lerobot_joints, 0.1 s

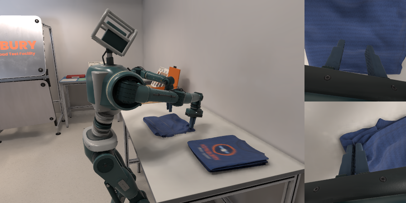R joints 75 -7 -88 26 -95 88 129, 561 -24 33, -18 -1 -98, -98 9 18, 4. L joints 88 33 -95 100 -97 86 58, 465 121 128, 6 5 -100, -17 -98 -6, 39. Torso joints 422. Base. Camera -201 -1052 581, 39 87 -28, 91 -41 -1
{"right_j1.pos": 75.2, "right_j2.pos": -7.1, "right_j3.pos": -87.6, "right_j4.pos": 26.2, "right_j5.pos": -94.9, "right_j6.pos": 87.7, "right_j7.pos": 128.8, "right_grip.pos": 4, "left_j1.pos": 88.0, "left_j2.pos": 32.7, "left_j3.pos": -95.1, "left_j4.pos": 100.3, "left_j5.pos": -96.9, "left_j6.pos": 85.5, "left_j7.pos": 58.2, "left_grip.pos": 36, "t1.pos": 422.4, "forward.pos": 0.0, "left.pos": 0.0, "turn_left.pos": 0.0}

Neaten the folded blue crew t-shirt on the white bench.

{"right_j1.pos": 75.1, "right_j2.pos": -7.1, "right_j3.pos": -87.6, "right_j4.pos": 26.2, "right_j5.pos": -94.9, "right_j6.pos": 87.7, "right_j7.pos": 128.7, "right_grip.pos": 5, "left_j1.pos": 87.9, "left_j2.pos": 31.3, "left_j3.pos": -95.9, "left_j4.pos": 102.4, "left_j5.pos": -97.4, "left_j6.pos": 85.2, "left_j7.pos": 54.6, "left_grip.pos": 36, "t1.pos": 422.4, "forward.pos": 0.0, "left.pos": -0.2, "turn_left.pos": 0.0}
